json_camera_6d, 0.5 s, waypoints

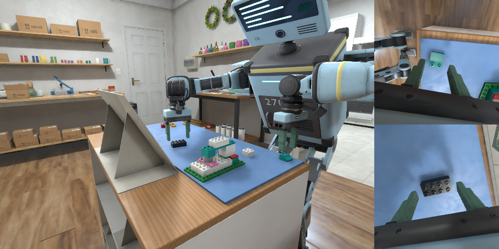R -39 52 826, 3 97 25, -93 11 -34, 77. L 353 75 662, 3 97 24, -90 13 -41, 46. Base. Camera 304, -2 -97 -24
{"right": {"position": [-0.039, 0.052, 0.826], "rotation": [0.361, 0.222, -0.906, -0.932, 0.112, -0.344], "gripper": 0.077}, "left": {"position": [0.353, 0.075, 0.662], "rotation": [0.432, 0.207, -0.878, -0.902, 0.126, -0.414], "gripper": 0.046}, "base": [0.000, 0.000, 0.000]}

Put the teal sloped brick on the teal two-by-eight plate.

{"right": {"position": [-0.038, 0.054, 0.826], "rotation": [0.361, 0.223, -0.906, -0.932, 0.112, -0.344], "gripper": 0.077}, "left": {"position": [0.354, 0.109, 0.670], "rotation": [0.432, 0.207, -0.878, -0.902, 0.126, -0.414], "gripper": 0.046}, "base": [0.000, 0.000, 0.000]}
